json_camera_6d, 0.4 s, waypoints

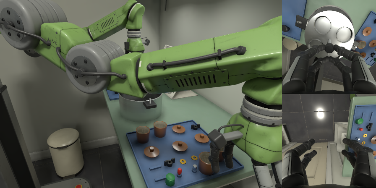R 193 172 339, 0 91 41, -31 -39 87, 73, tips 18 -45 147, 18 44 146, -18 44 146, -18 -44 146. L -29 -112 820, 0 91 41, 63 32 -71, 17, tips 18 17 146, 18 -16 146, -18 -5 145, -18 5 145. Base. Camera 465, -1 -91 -41
{"right": {"position": [0.193, 0.172, 0.339], "rotation": [-0.951, 0.130, -0.281, -0.310, -0.388, 0.868], "gripper": 0.073, "thumb": [0.018, -0.045, 0.147], "index": [0.018, 0.044, 0.146], "middle": [-0.018, 0.044, 0.146], "ring": [-0.018, -0.044, 0.146]}, "left": {"position": [-0.029, -0.112, 0.820], "rotation": [0.774, -0.264, 0.576, 0.634, 0.316, -0.706], "gripper": 0.017, "thumb": [0.018, 0.017, 0.146], "index": [0.018, -0.016, 0.146], "middle": [-0.018, -0.005, 0.145], "ring": [-0.018, 0.005, 0.145]}, "base": [0.000, 0.000, 0.000]}

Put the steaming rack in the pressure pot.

{"right": {"position": [0.194, 0.173, 0.339], "rotation": [-0.951, 0.130, -0.281, -0.310, -0.387, 0.868], "gripper": 0.073, "thumb": [0.018, -0.044, 0.146], "index": [0.018, 0.044, 0.147], "middle": [-0.018, 0.044, 0.147], "ring": [-0.018, -0.044, 0.147]}, "left": {"position": [-0.017, -0.044, 0.859], "rotation": [0.768, -0.270, 0.580, 0.640, 0.308, -0.704], "gripper": 0.002, "thumb": [0.018, -0.013, 0.129], "index": [0.018, 0.026, 0.119], "middle": [-0.018, 0.033, 0.115], "ring": [-0.018, -0.033, 0.116]}, "base": [0.000, 0.000, 0.000]}
